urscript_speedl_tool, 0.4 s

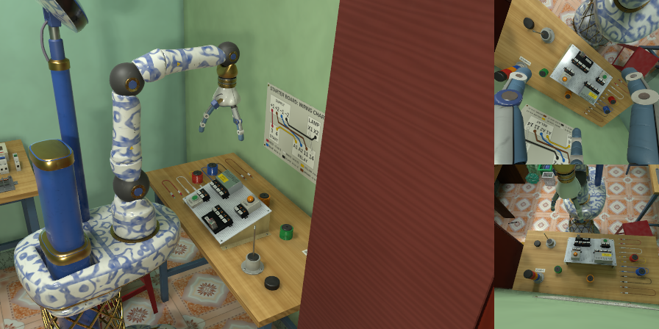R -43 640 1443, 0 100 0, -62 0 79, 142, tips 0 -82 147, 71 41 147, -71 41 147. Base. Camera 1862, 2 47 88, 100 -4 0

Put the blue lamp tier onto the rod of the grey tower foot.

speedl(in_tool([0.000, 0.000, 0.000, 0.00, 0.00, 0.00]), a=5)
rq_move(0)
set_thumb([0.000, 0.000, 0.000])
set_index([0.000, 0.000, 0.000])
set_middle([0.000, 0.000, 0.000])
set_base([0.014, 0.148, 0.001])
